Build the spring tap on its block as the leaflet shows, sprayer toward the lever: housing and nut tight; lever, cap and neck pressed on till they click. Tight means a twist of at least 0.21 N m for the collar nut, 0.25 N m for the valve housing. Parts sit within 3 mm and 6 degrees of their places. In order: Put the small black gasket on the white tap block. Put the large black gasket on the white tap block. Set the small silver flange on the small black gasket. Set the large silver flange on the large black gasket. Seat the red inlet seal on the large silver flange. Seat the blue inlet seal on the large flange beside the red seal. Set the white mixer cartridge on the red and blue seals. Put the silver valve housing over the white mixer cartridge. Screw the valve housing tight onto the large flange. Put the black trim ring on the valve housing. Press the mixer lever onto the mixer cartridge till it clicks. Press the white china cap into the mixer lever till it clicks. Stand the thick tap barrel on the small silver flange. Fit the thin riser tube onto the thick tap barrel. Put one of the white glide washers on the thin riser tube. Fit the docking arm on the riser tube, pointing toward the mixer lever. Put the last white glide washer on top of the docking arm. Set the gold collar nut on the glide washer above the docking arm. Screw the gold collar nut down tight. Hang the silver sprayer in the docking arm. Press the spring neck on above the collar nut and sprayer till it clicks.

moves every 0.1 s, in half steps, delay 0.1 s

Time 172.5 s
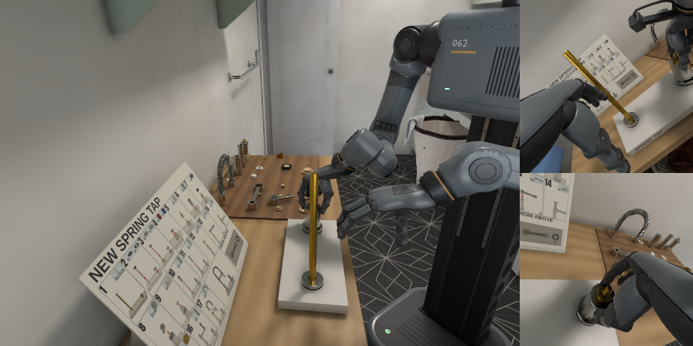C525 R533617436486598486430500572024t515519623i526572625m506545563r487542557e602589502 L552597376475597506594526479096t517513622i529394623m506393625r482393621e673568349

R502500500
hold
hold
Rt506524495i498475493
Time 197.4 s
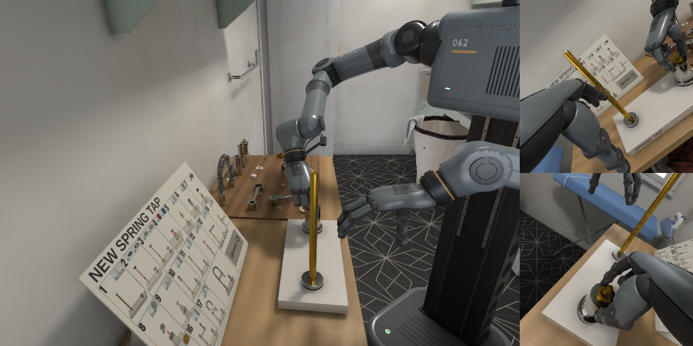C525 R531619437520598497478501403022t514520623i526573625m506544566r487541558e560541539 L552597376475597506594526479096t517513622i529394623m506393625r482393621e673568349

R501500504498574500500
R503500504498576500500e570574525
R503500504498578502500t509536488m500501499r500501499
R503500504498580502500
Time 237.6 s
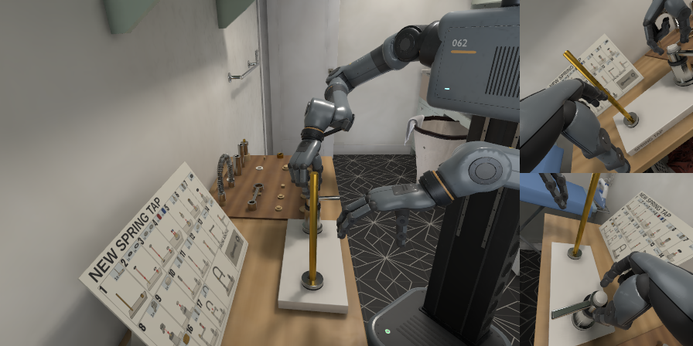C525 R531605438515598485428500430023t516520624i526573625m506544571r487540565e574551547 L552597376475597506594526479096t517513622i529394623m506393625r482393621e673568349

Rt501500500m500499504
Rr500500501
hold
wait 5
R516500497503500504500
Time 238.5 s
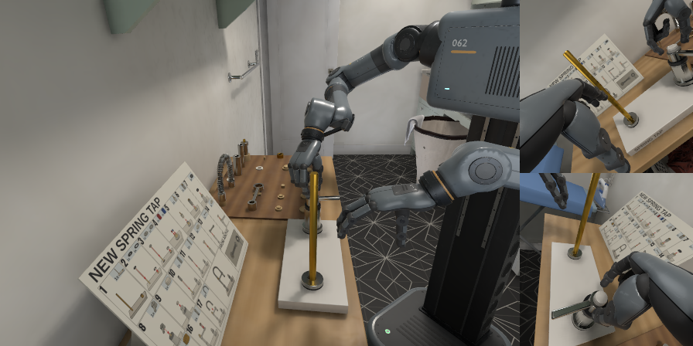C525 R531605437515598485428500430023t517519624i526573625m506543575r487540566e574551547 L552597376475597506594526479096t517513622i529394623m506393625r482393621e673568349

R533502494507498507500
R547504491510498508500
R553506490510500510500
R545516489510500508500
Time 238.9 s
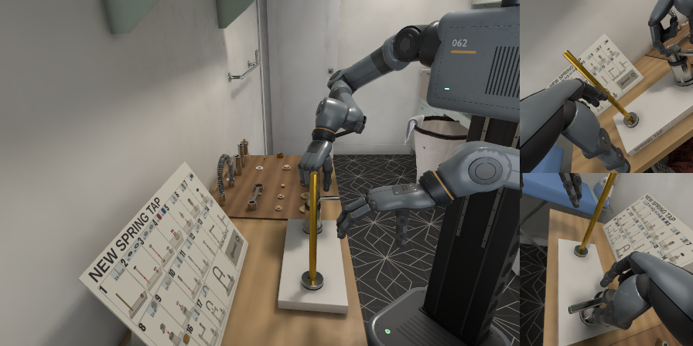C525 R540605436509599491429500430023t517519624i526573625m506543575r487540566e576555546 L552597376475597506594526479096t517513622i529394623m506393625r482393621e673568349

R527524491507498505500
R511522492
R502512489
R498504488
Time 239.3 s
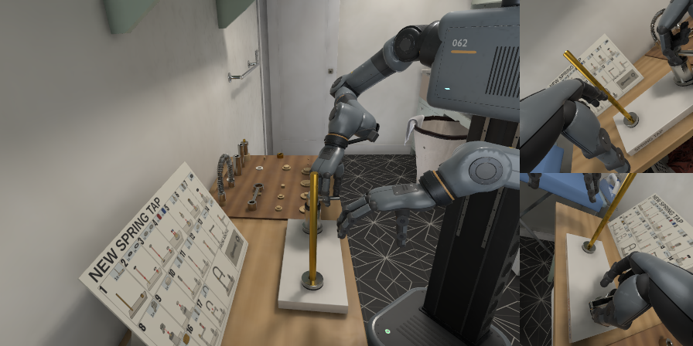C525 R544609434506600495429501429023t517519624i526573625m506543575r487540566e577559543 L552597376475597506594526479096t517513622i529394623m506393625r482393621e673568349

R498502490
R499500494
hold
hold
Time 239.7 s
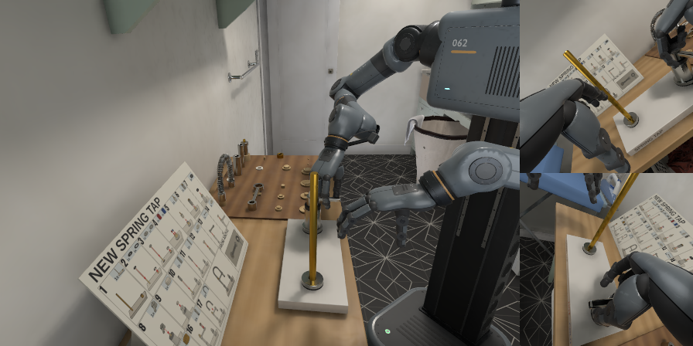C525 R543610432506600495429501429023t517519624i526573625m506543575r487540566e577560542 L552597376475597506594526479096t517513622i529394623m506393625r482393621e673568349

hold
R499490506
R498478513e495478515
R492464514e489472514
R487454509e483472509
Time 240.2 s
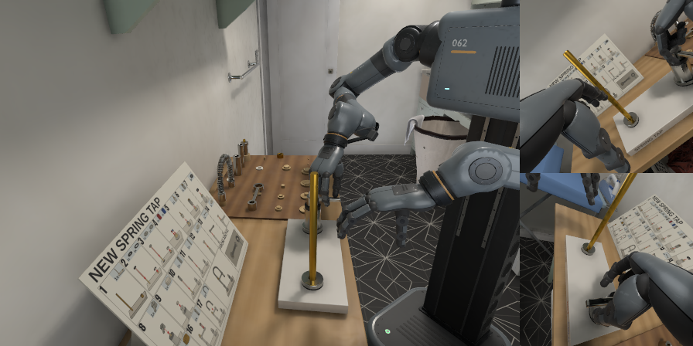C525 R543606434506600494429501429023t517519624i526573625m506543575r487540566e575556544 L552597376475597506594526479096t517513622i529394623m506393625r482393621e673568349

R489456504
R490466502
R494482501
hold
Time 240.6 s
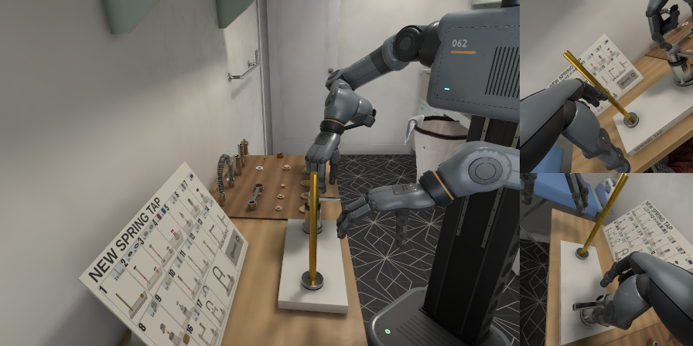C525 R540598435506600494429500429023t517519624i526573625m506543575r487540566e573552545 L552597376475597506594526479096t517513622i529394623m506393625r482393621e673568349

hold
hold
R489498516500508500500t500495500i501505500 L495486487500502500500
R476494535498516498500 L490472469
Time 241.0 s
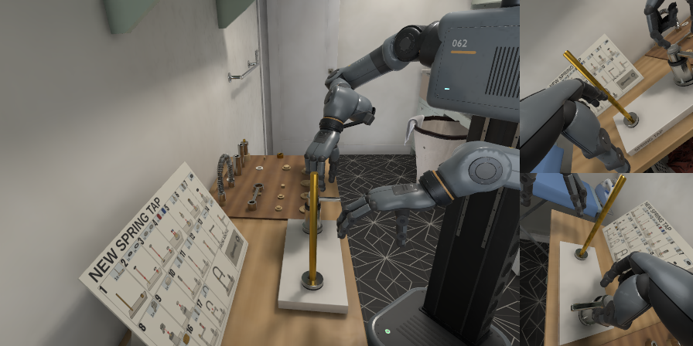C525 R539598437506600494428501431024t517519624i526574625m506543575r487540566e573551546 L551595375475597506594526478096t517513622i529394623m506393625r482393621e672567348

R462492554495524497500 L485456452500504500500
R452490566495532495500 L478442439500506500500
R447488573495536495500 L477434431500506500500
R445488576495536495500 L476434429500506500500
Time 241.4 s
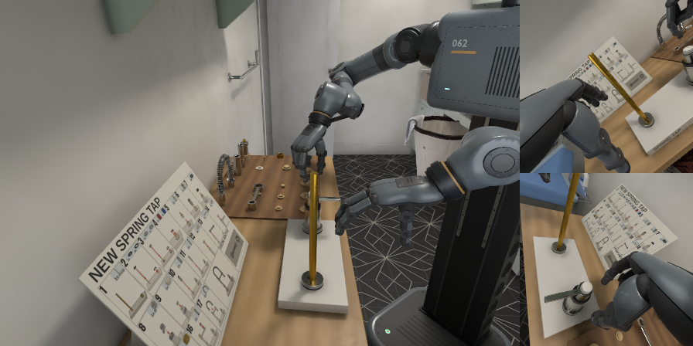C525 R529595451508599488414501449030t517515624i526578625m506543575r487540566e580546554 L547584362475597507593526475096t517513622i529394623m506393625r482393621e668557340

R443488576495536497500 L476434427500506500500
R445490576495534497500e529480523 L476434429500508500500
R445490576493534497500e528484519 L474432430500508500500
R443488576494536499500 L474430428500506500500
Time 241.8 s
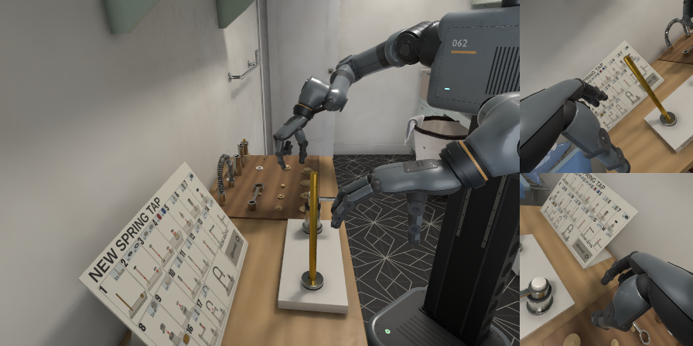C525 R516593467507598481403502474030t517515624i526578625m506543575r487540566e587541559 L542568347475597508591526469096t517513622i529394623m506393625r482393621e662547335

R444488578494538499500 L476432429500506500500
R444488578494536499500 L476434429500506500500
R445490576494536499500 L477434431500506500500
R449494575494536499500e515508503 L477438435500506500500
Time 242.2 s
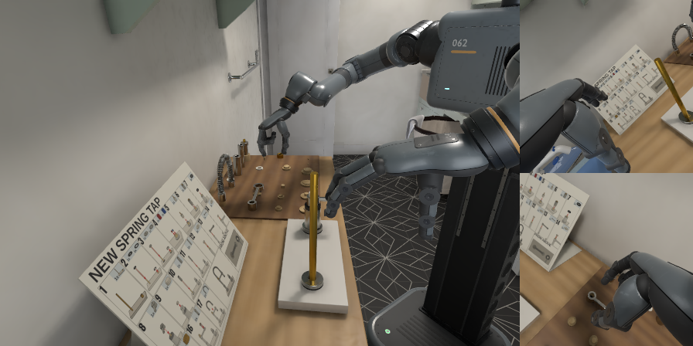C525 R504591484502597475400503502030t517515624i526578625m506543575r487540566e592543561 L536553331475596510590527465096t517513622i529394623m506393625r482393621e652538334

R454502576494536501500e515510501 L480452449
R457510575492538502500e518518499 L487464464500502500500
R467520574492536502500e520524496 L495482483
R474526574494536501500e522526496 L499494494498500500500
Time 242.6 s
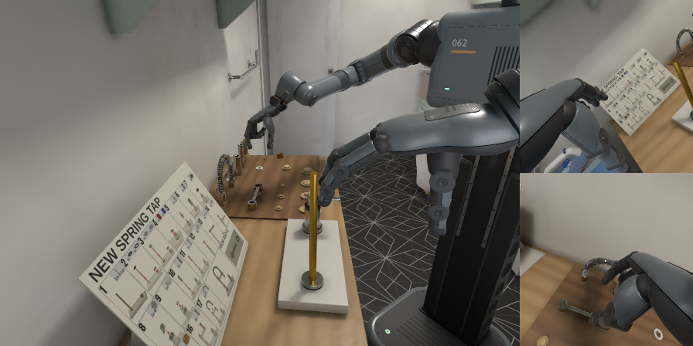C525 R494593501494595469405504530030t517515624i526578625m506543575r487540566e596547561 L533545323476596512589527462096t517513622i529394623m506393625r482393621e645532334

R476532576494538503500e519528492
R478536574494536503500
R479538571494536503500
R478536574493538503500
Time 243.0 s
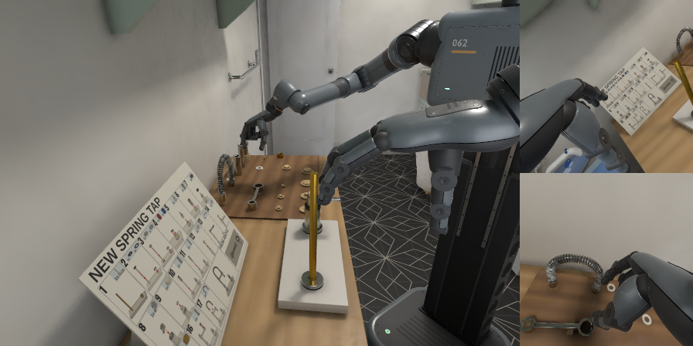C525 R489601518484593468417505555030t517515624i526578625m506543575r487540566e600553559 L533545323475596511589527462096t517513622i529394623m506393625r482393621e645532334

R478536574493536505500
R477536572495536505500e503526483
R479538573495538505500e497524482
R479538573495538505500
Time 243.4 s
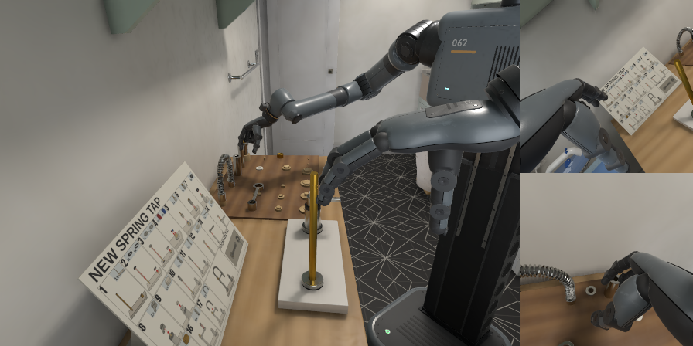C525 R484609534472591470435506576030t517515624i526578625m506543575r487540566e601559555 L533545323475596511589527462096t517513622i529394623m506393625r482393621e645532334

R479536569495536505500
R480534567497534507500
R484526554499528506500
R489520539499520504500
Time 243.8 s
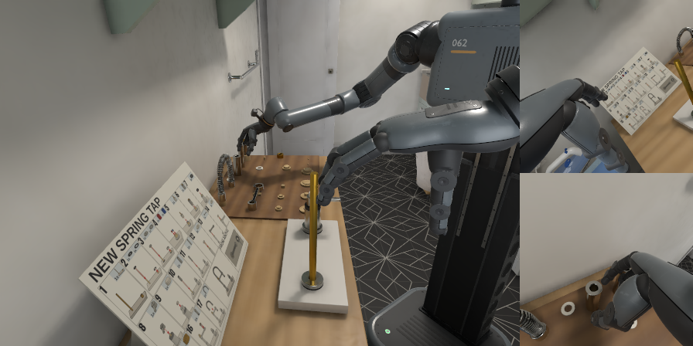C525 R479617548462589475456506589030t517515624i526578625m506543575r487540566e599565550 L533545323476596511589527462096t517513622i529394623m506393625r482393621e645532334

R493508518498510502500
R499502504
hold
R502500500
R500502498
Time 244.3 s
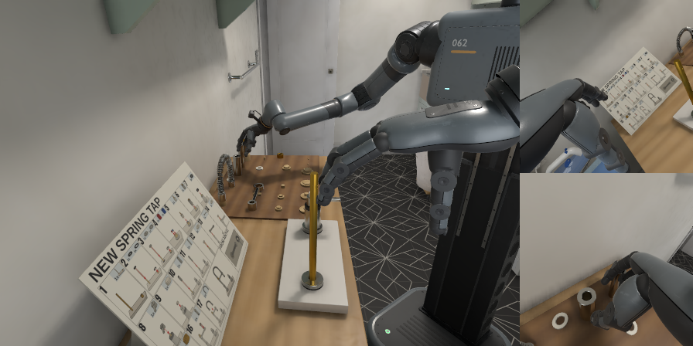C525 R478618550460588476460506591030t517515624i526578625m506543575r487540566e598566548 L533545323475596511589527462096t517513622i529394623m506393625r482393621e645532334

R487516494
R475532488e472506483
R475536486
R477530488
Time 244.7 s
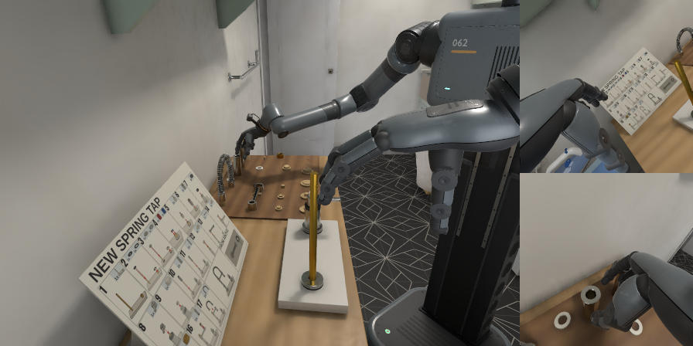C525 R475622549460589476459506591030t517515624i526578625m506543575r487540566e593567545 L533545323475596511589527462096t517513622i529394623m506393625r482393621e645532334

R488516492
hold
hold
Rt500505500i500497500
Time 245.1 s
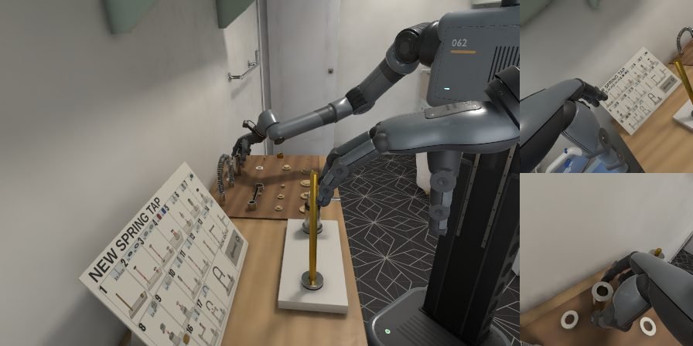C525 R473625547460589476459506591030t517515624i526578625m506543575r487540566e592568543 L533545323476596511589527462096t517513622i529394623m506393625r482393621e645532334

Rt500507500i500494500
hold
Rt500505500i500494500
R500500500t500504500i500494500
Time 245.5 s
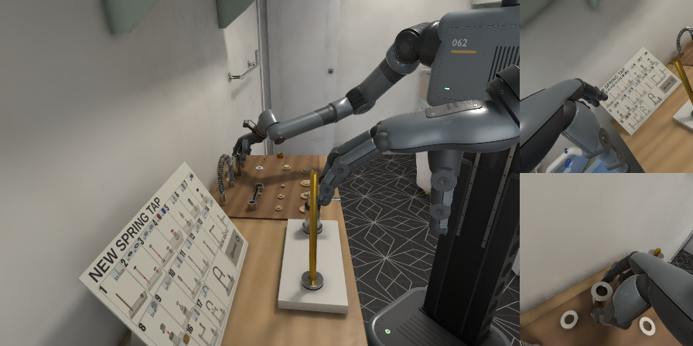C525 R473625547460589476459506591021t517521624i526573625m506543575r487540566e592568543 L533545323476596511589527462096t517513622i529394623m506393625r482393621e645532334

Rt500504500i500494500
Rt500505500i500494500
Rt500505499i499494499
Rt501514496i499485495m500500497r500500498
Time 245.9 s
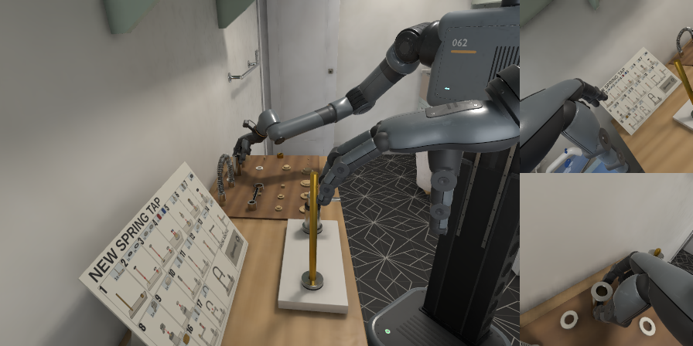C525 R473625547460588476459506591016t517524624i525569626m506543575r487540566e592568543 L533545323475596511589527462096t517513622i529394623m506393625r482393621e645532334

Rt502523493i498477491r500500497
Rt503526491i498475490m500500497
Rt504527491i498475490m500500497r500500497
Rm500500497r500500497
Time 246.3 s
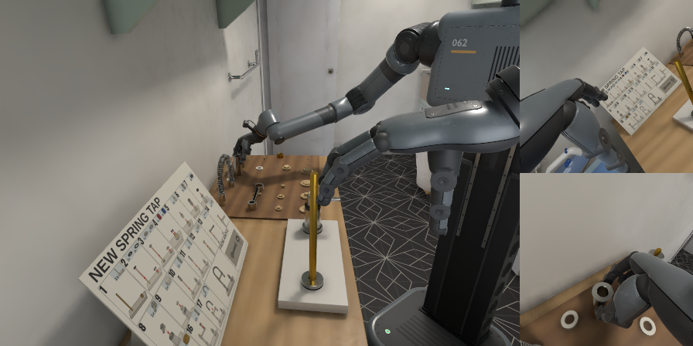C525 R473625547460589476459506591014t515525623i525567625m506544572r487540563e592568543 L533545323476596511589527462096t517513622i529394623m506393625r482393621e645532334

Rm500500497
Rt506526492m500500497r500500497
hold
Rm500500497r500501497
hold
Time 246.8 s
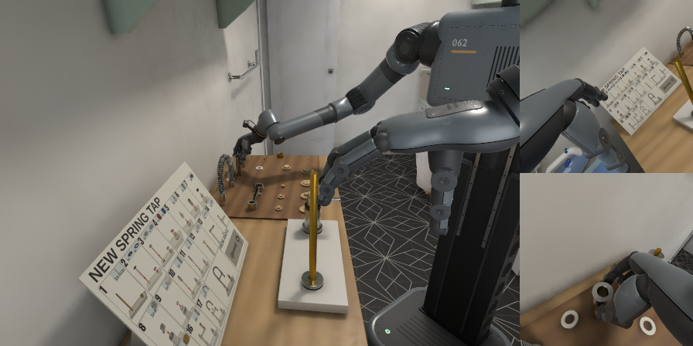C525 R473625547460589476459506591014t515525623i525567625m506544568r487540560e592568543 L533545323476596511589527462096t517513622i529394623m506393625r482393621e645532334

Rm500500497r500501498
hold
hold
R500480500t506526492m500501499r500501499
R500460500
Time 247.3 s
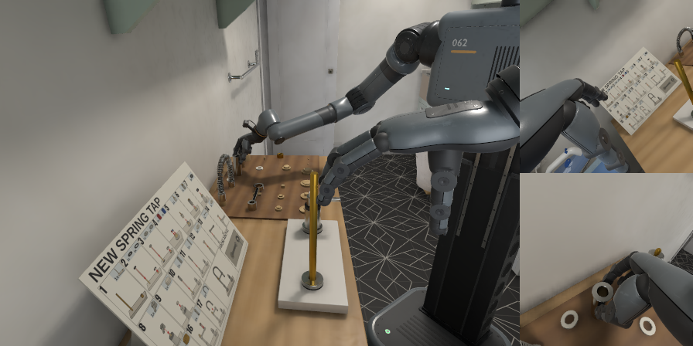C525 R473624547460589476460506591014t515525623i525567625m506544564r487542557e592568544 L533545323476596511589527462096t517513622i529394623m506393625r482393621e645532334

R501444494
R507442484500496500500
R516444454500488500500e512486522
R522446426502482500500e516486521
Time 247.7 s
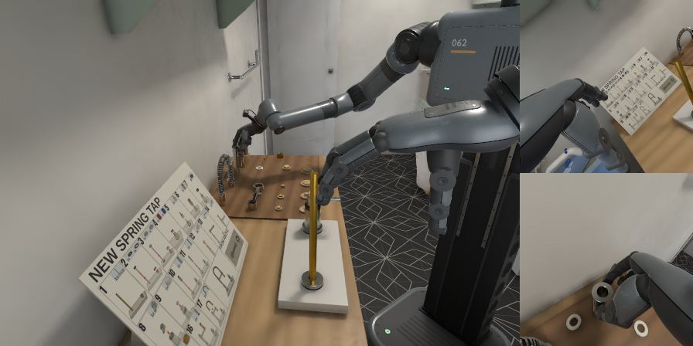C525 R474612543461588475456506590014t515525623i525567625m506545564r486542557e594565548 L533545323476596511589527462096t517513622i529394623m506393625r482393621e645532334

R528446413500478500500e515490515
R529448409500478500500e512492510
R529446407500476500500e506492509
R529446407500476500500t508526491e500492508 L502500500
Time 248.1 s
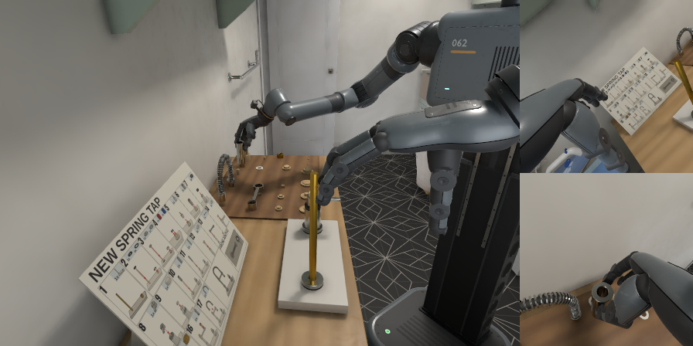C525 R480601523465589469442505581014t515525623i525567625m506545564r486542557e597563550 L533545323476596511589527462096t517513622i529394623m506393625r482393621e645532334

R529446407500476500500e495492505
R527446409500476498500e488492502
R527446409498476498500e484490499
R529446409498478500500e479492498
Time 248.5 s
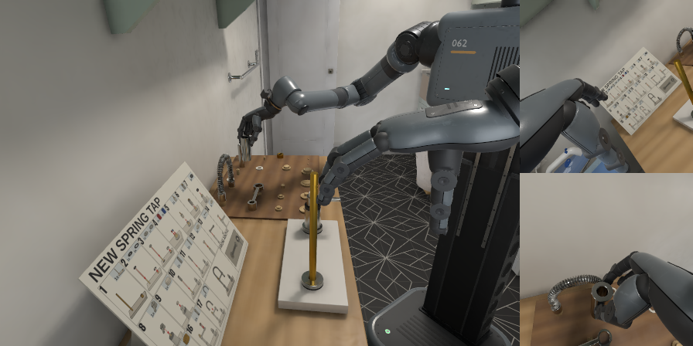C525 R487589503471589463429506570015t517525623i525567625m506545564r486542557e594562551 L533545323476596511589527462096t517513622i529394623m506393625r482393621e645532334

R529444407500478500500e473492495
R529446409500476498500e466492490
R527446409500476500500e463490489
R527448409500478500500e458492484
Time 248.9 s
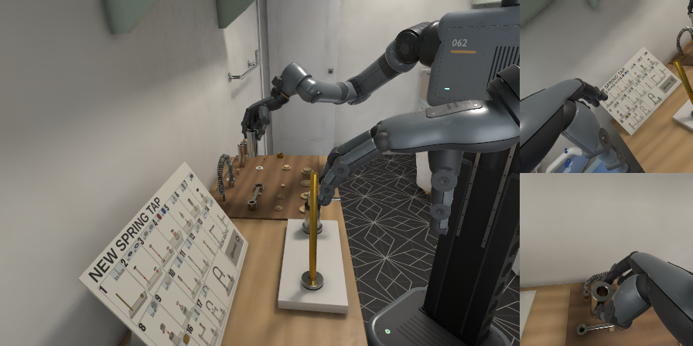C525 R493577482478589459418505556015t517525623i525567625m506545564r486542557e587560549 L533545323476596511589527462096t517513622i529394623m506393625r482393621e645532334

R527446409498476500500e453492478
R528446411498476500500e450490475
R530446411500478498500e445488470
R527444409500478498500
